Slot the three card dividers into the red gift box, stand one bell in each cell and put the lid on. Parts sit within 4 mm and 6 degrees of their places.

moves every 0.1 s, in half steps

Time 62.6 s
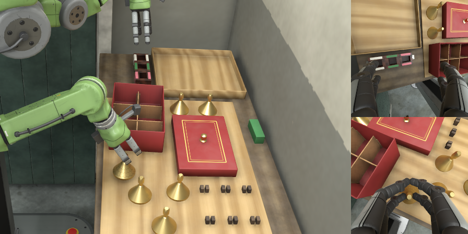C538 R491727494542588524550500413000t519495646i518508646m482513647r482485647e398682441 L491704616517595473498473404126t518574647i518426647m482426647r482574647e435667575

R498458504
R500436512500502500500
R498424528
R495420546500502500500
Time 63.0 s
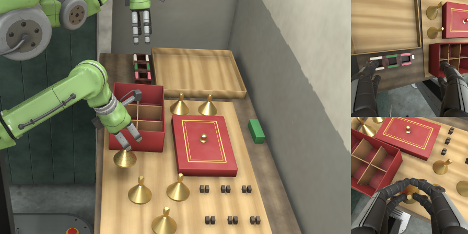C538 R491716497542588523549499413000t519495646i518508646m482513647r482485646e403682441 L491704616517595473498473404126t518574647i518426647m482426647r482574647e435667575

R493430568500502500500
R493448584500504500500
R492464594
R490478598502502500500
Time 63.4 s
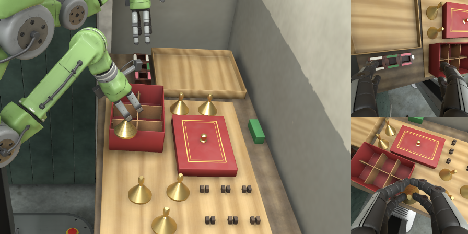C538 R489704513543588522547499412000t519495646i518508646m482513647r482485646e420683445 L491704616517595473498473404126t518574647i518426647m482426647r482574647e435667575

R488490600502502500500
R488498600502502500500t500502499i500497498
R490502598502502500500
R490506592502502500500
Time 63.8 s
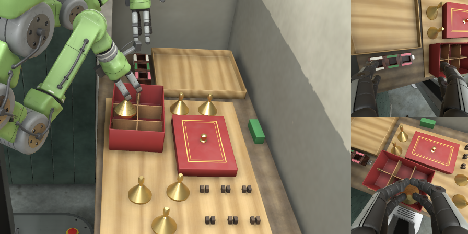C538 R487703535543587522545499411000t519495646i518508646m482513647r482485646e431683459 L491704616517595473498473404126t518574647i518426647m482426647r482574647e435667575

R491510574
R493510552
R498512526i500496499
R498512506
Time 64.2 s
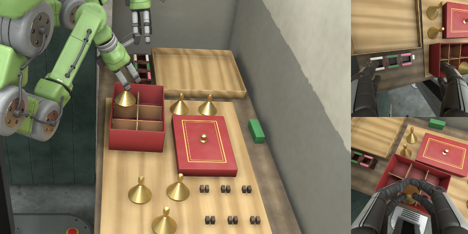C538 R486706547544587521545500411000t519495646i518508646m482513647r482485646e435684468 L491705616517595473498473404126t518574647i518426647m482426647r482574647e435667575

R498508496500500500500
hold
hold
hold
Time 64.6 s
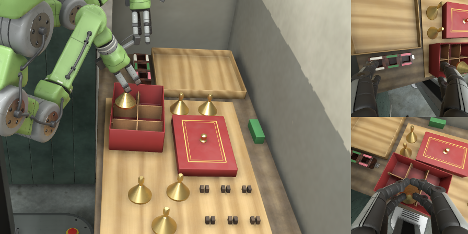C538 R486707547543588521545499411000t519495646i518508646m482513647r482485646e435684468 L491704616517595473498473404126t518574647i518426647m482426647r482574647e435667575

hold
hold
hold
hold
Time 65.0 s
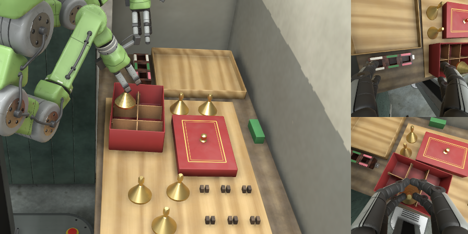C538 R486707547543588521545500411000t519495646i518508646m482513647r482485646e435684468 L491704616517595473498473404126t518574647i518426647m482426647r482574647e435667575

hold
R498510498
R500524498
R500540498
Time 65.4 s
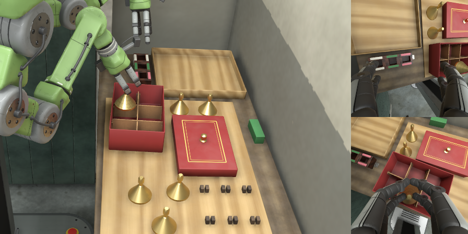C538 R486710547543588521545499411000t519495646i518508646m482513647r482485646e435685467 L491704616517595473498473404126t518574647i518426647m482426647r482574647e435667575

R498552496
R498558496
R498558498
R498550498
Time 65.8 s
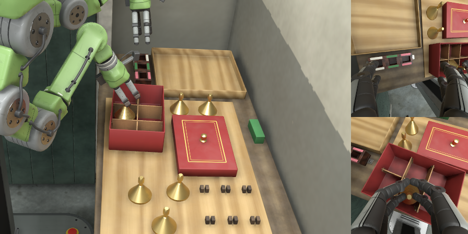C538 R486721547543588521545499411000t519495646i518508646m482513647r482485646e434689464 L491704616517595473498473404126t518574647i518426647m482426647r482574647e435667575

R498538498
R498524498
R498514498
hold
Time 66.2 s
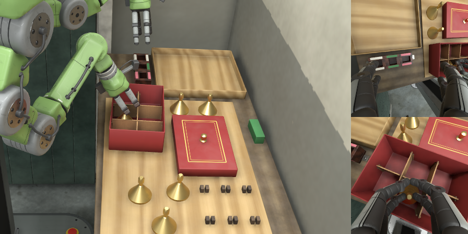C538 R486728547544587521545499411000t519495646i518508646m482513647r482485646e433691463 L491704616517595473498473404126t518574647i518426647m482426647r482574647e435667575

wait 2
Rt500501499i500497498m500495498
Rt500496500i500502500m500499499r500502499
Rt500490500i500508500m500503500r500499500
Rt500489500i500509501m500504500r500498500
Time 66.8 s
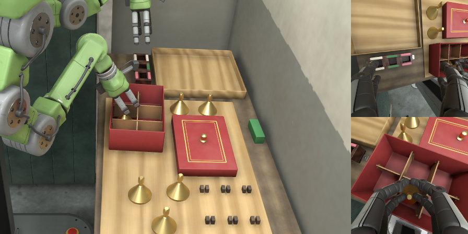C538 R486728547543588521545500411002t519491646i518510646m482514647r482485646e433691463 L491704616517595473498473404126t518574647i518426647m482426647r482574647e435667575

Rm500504500r500497500
Rr500498500
Ri500502500m500501500r500499500
hold
hold
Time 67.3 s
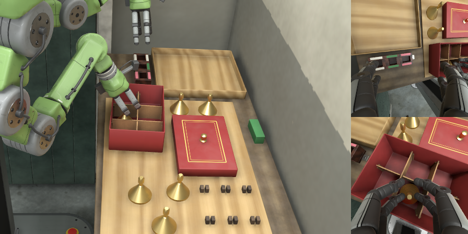C538 R486728547543588521545500411018t519483646i518517647m482518647r482482646e433691463 L491704616517595473498473404126t518574647i518426647m482426647r482574647e435667575

R498498498
R498492498
R498482500
R502474494502502500500
R508466484502504498500
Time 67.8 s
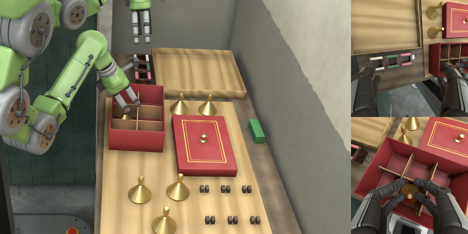C538 R486725547543587522544500410018t519483646i518517647m482518647r482482646e433690463 L491704616517595473498473404126t518574647i518426647m482426647r482574647e435667575

R521466462500506500500
R535470439500510500500
R545478421500512500500
R551486413500514498500
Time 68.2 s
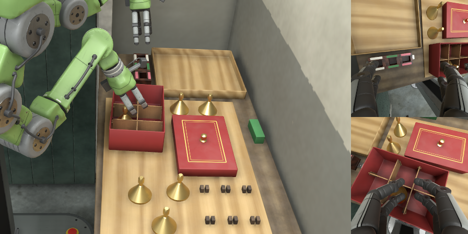C538 R492719538544587520540501408018t519483646i518517647m482518647r482482646e431689459 L491705616517595473498473404126t518574647i518426647m482426647r482574647e435667575

R556492409498514500500
R556496407498514500500
R556498407498514500500
R554498407498514498500
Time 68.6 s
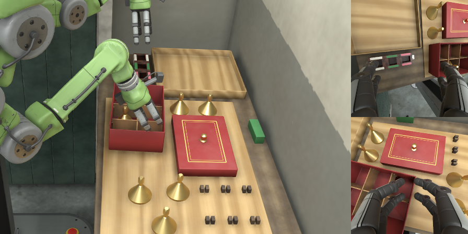C538 R505717516546588515530501404018t519483646i518517647m482518647r482482646e426688454 L491704616517595473498473404126t518574647i518426647m482426647r482574647e435667575

R556500407500514498500
R556502407500514500500
R556502407498514500500
R556500409498514498500
